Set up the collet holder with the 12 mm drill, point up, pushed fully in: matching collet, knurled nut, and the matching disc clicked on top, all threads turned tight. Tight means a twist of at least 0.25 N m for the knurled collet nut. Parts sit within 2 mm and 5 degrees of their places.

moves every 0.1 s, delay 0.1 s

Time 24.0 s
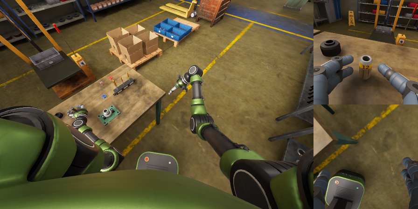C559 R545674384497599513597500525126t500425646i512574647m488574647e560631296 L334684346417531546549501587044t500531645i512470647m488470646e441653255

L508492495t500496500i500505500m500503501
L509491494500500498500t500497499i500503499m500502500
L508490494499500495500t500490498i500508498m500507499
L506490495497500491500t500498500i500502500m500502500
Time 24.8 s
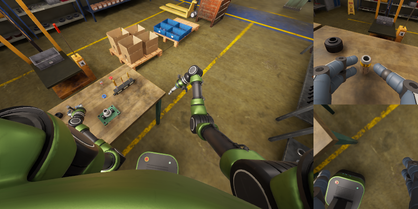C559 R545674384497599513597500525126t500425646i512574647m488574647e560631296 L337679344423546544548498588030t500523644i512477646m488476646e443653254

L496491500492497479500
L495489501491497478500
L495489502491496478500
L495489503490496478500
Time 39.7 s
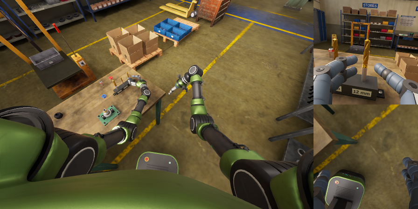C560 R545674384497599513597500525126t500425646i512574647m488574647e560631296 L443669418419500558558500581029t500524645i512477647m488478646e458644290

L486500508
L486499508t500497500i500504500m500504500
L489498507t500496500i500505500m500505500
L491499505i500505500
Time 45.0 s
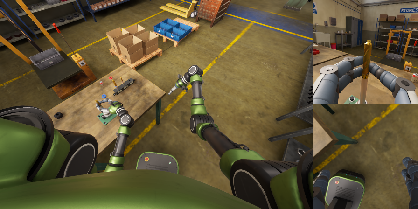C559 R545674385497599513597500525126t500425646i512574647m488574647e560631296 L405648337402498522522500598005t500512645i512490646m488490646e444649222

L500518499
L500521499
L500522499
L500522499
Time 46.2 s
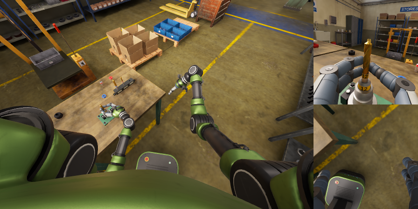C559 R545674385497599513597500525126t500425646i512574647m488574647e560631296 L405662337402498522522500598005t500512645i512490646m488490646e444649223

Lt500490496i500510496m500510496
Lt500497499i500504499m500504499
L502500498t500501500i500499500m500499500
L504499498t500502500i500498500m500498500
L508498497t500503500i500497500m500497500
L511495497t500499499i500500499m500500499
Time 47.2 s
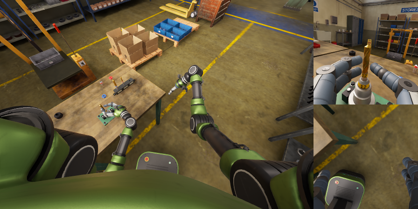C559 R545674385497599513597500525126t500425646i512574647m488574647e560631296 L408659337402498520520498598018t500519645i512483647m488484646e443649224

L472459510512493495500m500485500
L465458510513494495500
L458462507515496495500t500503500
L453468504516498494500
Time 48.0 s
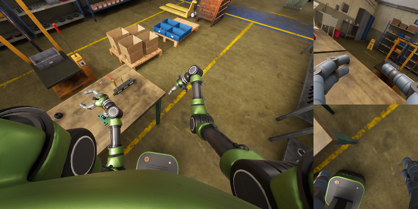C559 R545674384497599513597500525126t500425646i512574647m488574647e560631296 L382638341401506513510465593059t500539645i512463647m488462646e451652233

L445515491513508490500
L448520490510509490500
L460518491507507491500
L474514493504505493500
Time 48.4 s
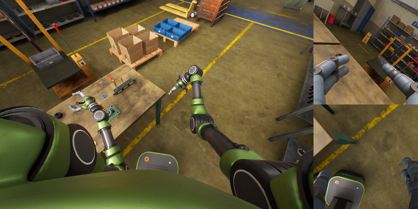C559 R545674385497599513597500525126t500425646i512574647m488574647e560631296 L363641339404514523513449585060t500539645i512463647m488462646e456652236

L484511495502504495500
L488508496501503496500
L488506496501503496500
L488507496501502496500
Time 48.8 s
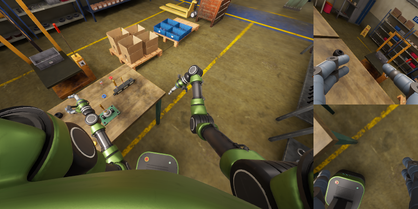C559 R545674385497599513597500525126t500425646i512574647m488574647e560631296 L355646337406520529514445583060t500539645i512463647m488462646e457652238

L487508496500502495500
L486509496500503494500
L476513495499505490500
L465520493498506485500
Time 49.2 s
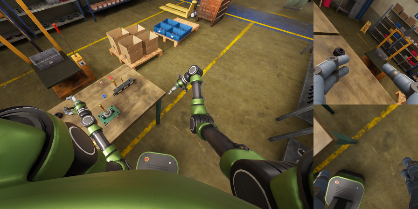C559 R545674385497599513597500525126t500425646i512574647m488574647e560631296 L351649337409524532514444581060t500539645i512463647m488462646e457652240

L457525492496507481500
L456526492494507479500
L457523494492506478500
L460520495491505477500
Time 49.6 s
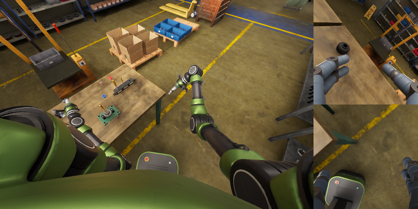C559 R545674385497599513597500525126t500425646i512574647m488574647e560631296 L338657335418542538510445583060t500539645i512463647m488462646e451653248

L462517496490504478500
L464515497489503478500
L466513498489503479500
L468511500488503479500
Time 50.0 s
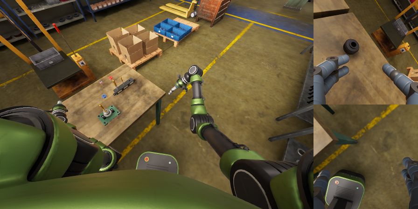C559 R545674384497599513597500525126t500425646i512574647m488574647e560631296 L325664334434566536501453588060t500539645i512463647m488462646e435652257

L470509500488503479500
L472508501487502479500
L475507500487502479500
L477507500487502480500
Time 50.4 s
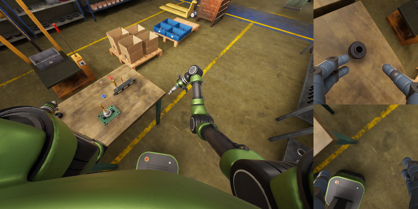C559 R545674384497599513597500525126t500425646i512574647m488574647e560631296 L314669334455585527494467594060t500539645i512463647m488462646e417646265

L480506500487502480500
L482506501487502480500
L485506500488502481500
L488505500489502483500
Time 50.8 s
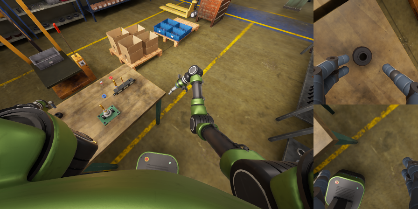C559 R545674384497599513597500525126t500425646i512574647m488574647e561631296 L307673334478597514490484598060t500539645i512463647m488462646e399636273

L492504499491502485500
L495502499492502488500
L498501498495501493500
hold
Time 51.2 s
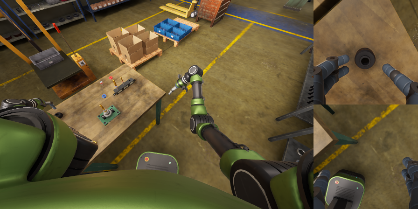C560 R546674384497599513597500525126t500425646i512574647m488574647e561631296 L304675334497600502491498600060t500539645i512463647m488462646e386624279

hold
hold
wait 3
L502499499
hold
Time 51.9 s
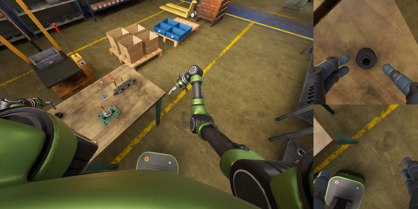C560 R546674384497599513597500525126t500425646i512574647m488574647e561631296 L304675334499600500491500600060t500539645i512463647m488462646e384621280

hold
hold
L502502500
L503506501
L504513502500500499500
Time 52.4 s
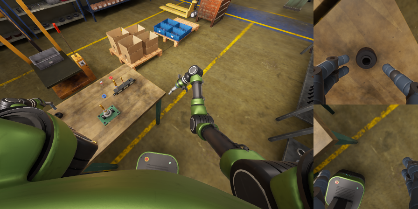C560 R546674384497599513597500525126t500425646i512574647m488574647e561631296 L304675334499600500491500600060t500539645i512463647m488462646e385622280

L504517502
L503519501
L502518500
L501515499
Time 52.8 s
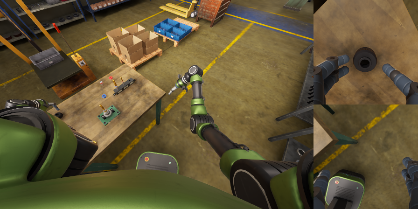C560 R546674384497599513597500525126t500425646i512574647m488574647e561631296 L305681335500600500491500600060t500539645i512463647m488462646e385622280

L501511499t500496500i500504500m500504500
L501506499t500495500i500505500m500505500
L501503499t500495500i500505500
Lt500495500i500505500m500505500
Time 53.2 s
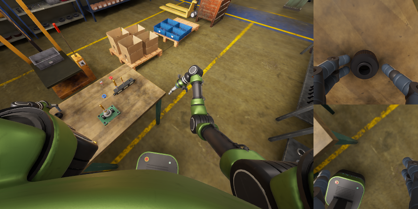C560 R546674384497599513597500525126t500425646i512574647m488574647e561631296 L305686335500600500491500600055t500537645i512465647m488465646e384621280

Lt500495500i500505500m500505500
Lt500495500i500501500m500505500
Lt500495500i500499500m500505500
Lt500499500i500501500m500501500
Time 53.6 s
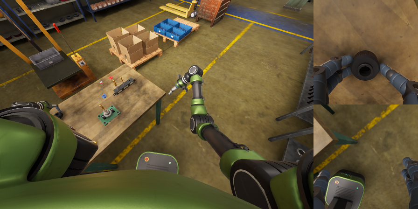C560 R546674384497599513597500525126t500425646i512574647m488574647e561631296 L305686335500600500491500600045t500531646i512468647m488470647e384621280

Lt500492498i500508499m500506499
R501497499 L501497499t500484495i500514497m500513497
R501493499e500492501 L501492499t500478492i500518495m500518495e499492501
R501486499e500485501 L501485499t500479493e499485501
R501478498e500478501 L501476499i500518495m500518495e499478501
R501471498e500474502 L501470498t500480494e500475500
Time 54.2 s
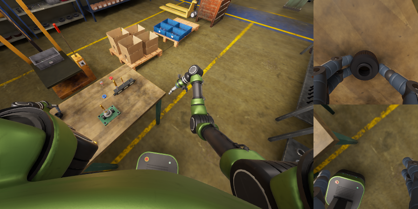C560 R546674384497599513597500525126t500425646i512574647m488574647e561631296 L305686335500600500491500600041t500528644i512470647m488471647e385621280

R501468498e500472502 L501466498e500474500
R501470499e500472502 L501468498e499473501
R501473499e500473502 L501470499e499473501
R501474499e500473502 L501473499e499473501
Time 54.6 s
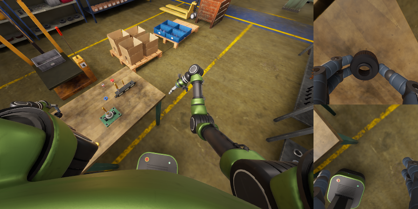C560 R546672384497599513597500525126t500425646i512574647m488574647e561631296 L305685335500600500491500600041t500528644i512470647m488471647e385622280

R501474499e500473501 L501473499e499473501
R501474499e500473501 L501473499e499472501
R501474498e499473501 L501473499e499472501
R501474498e499473501 L501473499e499472501
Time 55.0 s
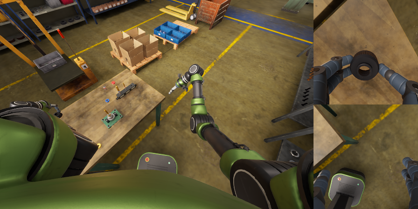C560 R546672384497599513597500525126t500425646i512574647m488574647e561631296 L305685335500600500491500600041t500528644i512470647m488471647e385622280

R501474498e499473501 L501472499e499472501
R501474499e499473502 L501472499e499472501
R501475499e499473502 L501474499e499473501
R501480499e499474501 L501478499e499473501
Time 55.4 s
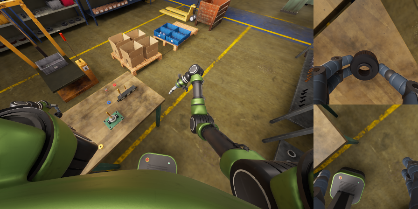C560 R546672384497599513597500525126t500425646i512574647m488574647e561631296 L305685335500600500491500600041t500528644i512470647m488471647e385622280

R501487499e499480501 L502485499e499479501
hold
hold
L501498499
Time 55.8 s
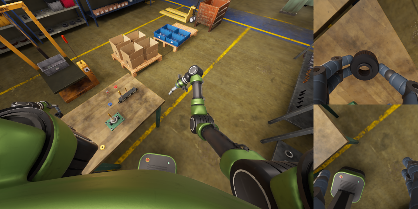C559 R546674384497599513597500525126t500425646i512574647m488574647e561631296 L305686335500600500491500600041t500528644i512470647m488471647e385622280

hold
hold
hold
L511496499
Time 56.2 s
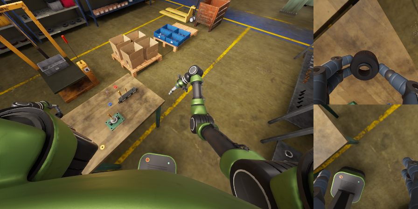C560 R546674384497599513597500525126t500425646i512574647m488574647e561631296 L305686335500600500491500600041t500528644i512470647m488471647e385621280

R501499498 L523494500
L537492501
L546490501
L555489501500501499500
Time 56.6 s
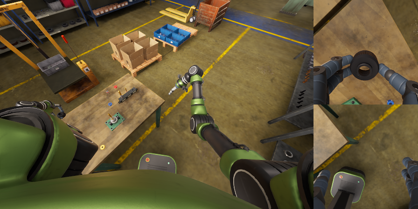C560 R546674384497599513597500525126t500425646i512574647m488574647e561631296 L313685335500600500491500600041t500528644i512470647m488471647e391627279

L561487502
L566487501
L568486501499500500500
L569487500
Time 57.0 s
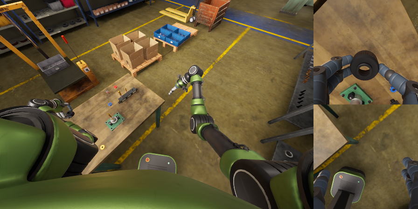C560 R546674384497599513597500525126t500425646i512574647m488574647e561631296 L334681336501600500492500600041t500528644i512470647m488471647e406639275

L569487500
L570488500
L570489500
L570490499
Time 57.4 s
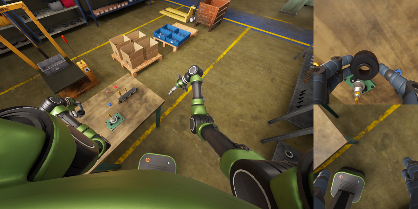C560 R545674384497599513597500525126t500425646i512574647m488574647e561631296 L357677337500600499492501600041t500528644i512470647m488471647e422647270

L570492499499500500500
L569494499
L567496499
L563499499
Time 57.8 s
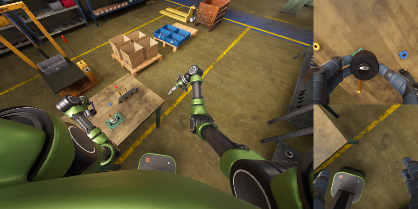C560 R545674384497599513597500525126t500425646i512574647m488574647e560631296 L381675337500600498492502600041t500528644i512470647m488471647e436652263

L557502498
L548504498500501499500
L538505498
L524503499
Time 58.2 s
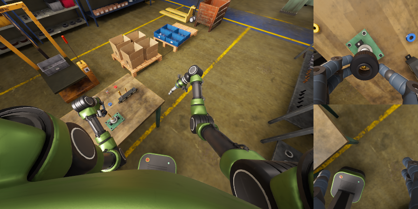C559 R545674384497599513597500525126t500425646i512574647m488574647e560631296 L400676337500600498492502600041t500528644i512470647m488471647e445653255

hold
L503499499
hold
hold
hold
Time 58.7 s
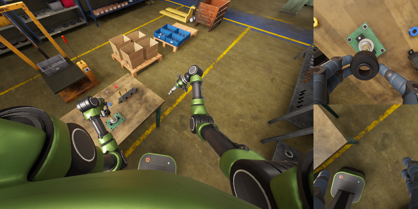C560 R545674384497599513597500525126t500425646i512574647m488574647e560631296 L404677337500600498492502600041t500528644i512470647m488471647e447653252

L501501499
L501504499
L501510500
L501516500500499500500t500481495i500519495m500519494
L501523499500498500500
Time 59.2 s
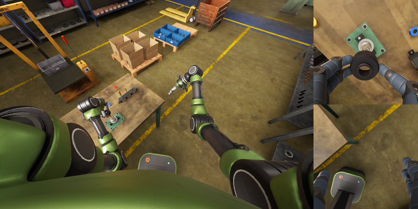C559 R545674384497599513597500525126t500425646i512574647m488574647e560631296 L404679338500600498492502600041t500528644i512470647m488471647e447653252

L500527499500497501500
L500531498500496501500
L500532499500495500500
L500531499500494500500
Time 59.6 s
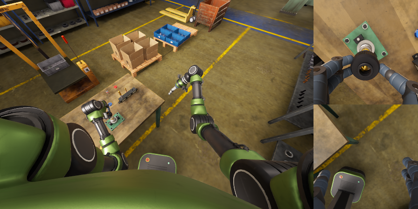C560 R545674384497599513597500525126t500425646i512574647m488574647e560631296 L404688338500600498489502599041t500529645i512471647m488472646e449653249

L500528499500493500500
L501522499501493500500
L501517499501494500500
L500512499501494500500
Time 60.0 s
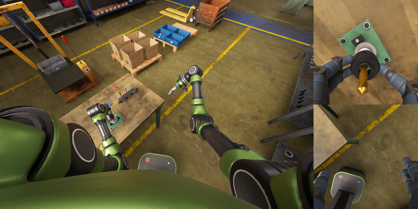C560 R545674384497599513597500525126t500425646i512574647m488574647e560631296 L404698338501600498481502598041t500529645i512471647m488472646e450653247

L500509498500494500500
L500505498500494501500
L500503499500495501500
L501502499
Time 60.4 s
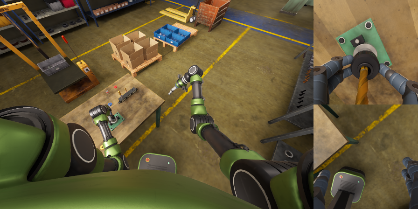C559 R545674384497599513597500525126t500425646i512574647m488574647e560631296 L404702338501600498475502597041t500529645i512471647m488472646e450653246

L500501499500498500500
hold
hold
hold
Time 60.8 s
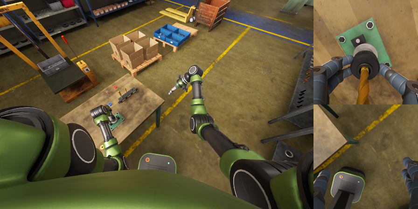C559 R545674384497599513597500525126t500425646i512574647m488574647e560631296 L404703338500600498471502596041t500529645i512471647m488472646e450653246

L500500499501505500500
L500500498502514501500
L500500497502531500500
L499500497501548500500
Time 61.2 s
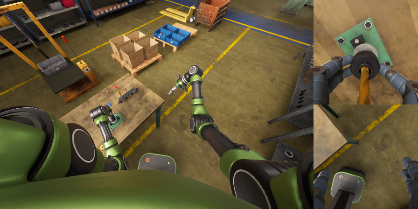C559 R545674384497599513597500525126t500425646i512574647m488574647e560631296 L404703338500600500481500598041t500529645i512471647m488472646e450653246

L499500498500559500500t500479494i500517495m500517495
L499500499500564500500
L499500499500566500500
L499499499500567499500
